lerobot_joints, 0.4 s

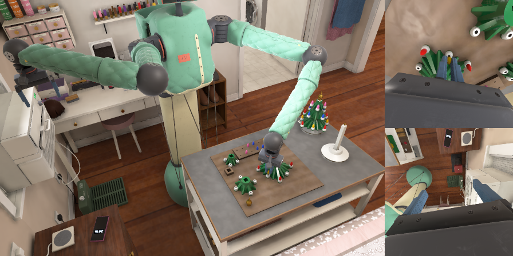R joints 103 10 68 118 69 101 47, 290 -752 1393, 0 0 -100, 0 -100 0, 110. L joints 84 32 -114 97 80 -64 8, 748 95 860, 0 0 -100, -88 -48 0, 10. Torso joints 817. Base. Camera 1425 -605 1977, -70 31 -65, 47 88 -9
{"right_j1.pos": 103.2, "right_j2.pos": 9.7, "right_j3.pos": 67.9, "right_j4.pos": 118.4, "right_j5.pos": 69.1, "right_j6.pos": 100.9, "right_j7.pos": 47.4, "right_grip.pos": 100, "left_j1.pos": 83.7, "left_j2.pos": 32.0, "left_j3.pos": -113.7, "left_j4.pos": 97.4, "left_j5.pos": 79.9, "left_j6.pos": -63.7, "left_j7.pos": 7.9, "left_grip.pos": 9, "t1.pos": 816.8, "forward.pos": 0.0, "left.pos": 0.0, "turn_left.pos": 0.0}

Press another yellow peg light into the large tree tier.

{"right_j1.pos": 103.2, "right_j2.pos": 9.7, "right_j3.pos": 67.9, "right_j4.pos": 118.3, "right_j5.pos": 69.2, "right_j6.pos": 100.9, "right_j7.pos": 47.5, "right_grip.pos": 100, "left_j1.pos": 82.7, "left_j2.pos": 31.6, "left_j3.pos": -113.8, "left_j4.pos": 96.5, "left_j5.pos": 79.3, "left_j6.pos": -63.1, "left_j7.pos": 7.7, "left_grip.pos": 0, "t1.pos": 816.8, "forward.pos": -0.1, "left.pos": 0.0, "turn_left.pos": 0.0}
